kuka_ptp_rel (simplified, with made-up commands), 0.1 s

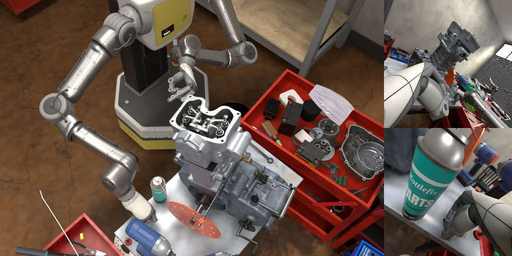R joints 9 76 -13 96 68 -51 14, 588 -619 7, 0 0 -100, 100 1 0, 0, tips 18 39 121, 19 63 123, 7 47 72, -11 44 64. L joints 55 0 -68 121 -7 -75 132, 414 -309 259, -1 -95 -30, -100 3 -7, 0, tips 23 -48 87, 19 -50 134, 6 -47 81, -11 -43 72. Torso joints 453. Camera 997 -829 1361, -35 38 -86, 73 69 1

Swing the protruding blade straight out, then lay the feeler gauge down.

R: PTP_REL {A1 -0.20, A2 0.47, A3 0.37, A4 0.36, A5 0.37, A6 -0.19, A7 0.12}
R: GRIP(0.1)
R: SET_thumb({thumb_x 0.9, thumb_y 0.9, thumb_z -0.6})
L: PTP_REL {A1 -0.08, A2 -0.14, A3 -0.10, A4 -0.27, A5 -0.17, A6 0.17, A7 0.03}
